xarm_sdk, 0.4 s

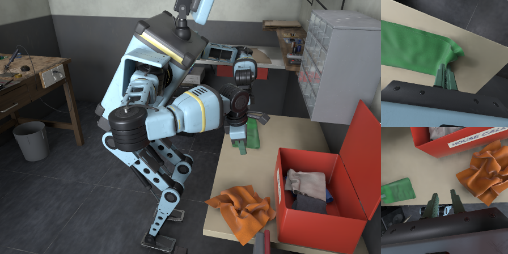R 429 -333 152, 22 25 -94, 6 -97 -24, 30. L 422 90 47, 13 -1 -99, -11 99 -3, 3. Base. Camera 430 -1146 672, -19 85 -49, 97 22 0
right.set_servo_cartesian([428.9, -332.7, 152.2, -165.7, -12.8, 0.1])
right.set_gripper_position(231)
left.set_servo_cartesian([422.4, 89.5, 47.1, -178.5, 7.4, -173.7])
left.set_gripper_position(22)
base.move(0.0, 0.0, 0.0)

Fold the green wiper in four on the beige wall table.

right.set_servo_cartesian([429.0, -332.8, 151.9, -165.6, -12.8, 0.1])
left.set_servo_cartesian([426.3, 50.8, 73.6, -183.2, 7.5, -173.5])
left.set_gripper_position(0)
base.move(-0.2, 0.0, 0.0)
